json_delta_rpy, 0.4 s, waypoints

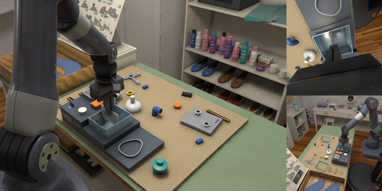R 401 150 120, 0 0 -100, -100 -1 0, 3. Base. Camera -73 -506 716, 58 59 -56, 71 -71 -2

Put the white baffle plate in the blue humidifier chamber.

{"arm": {"position": {"x": -0.1, "y": -0.2, "z": -14.7}}}
